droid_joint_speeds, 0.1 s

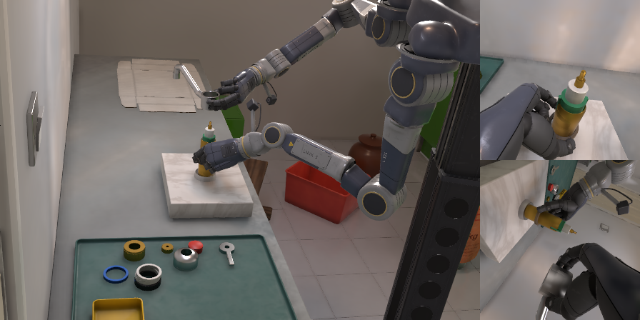R joints 67 82 -124 95 36 20 -44, 554 -193 219, 93 14 -33, -17 99 -4, 47, tips 15 16 124, 24 79 125, 7 77 125, -10 43 56, -22 42 50. L joints -52 9 22 87 -26 -43 87, 534 -33 108, 38 -60 -70, -84 -54 0, 32, tips 15 -13 124, 15 -77 125, 6 -43 65, -10 -41 58, -21 -41 53. Torso joints 694. Base. Camera 375 1434 884, 4 -89 -46, -99 -11 11

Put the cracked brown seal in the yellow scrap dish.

[0.00, 0.00, 0.00, 0.00, 0.00, 0.00, 0.00, 0.66, 0.000, 0.000, 0.000, 0.000, 0.000, 0.000, 0.000, 0.000, 0.000, 0.000, 0.000, 0.000, 0.000, 0.000, 0.000, 0.07, 0.20, -0.05, 0.46, 0.18, -0.59, -0.36, 0.82, 0.000, 0.000, 0.000, 0.000, 0.000, 0.000, 0.000, 0.000, 0.000, 0.000, 0.000, 0.000, 0.000, 0.000, 0.000, 0.000, 0.000, 0.000, 0.00]
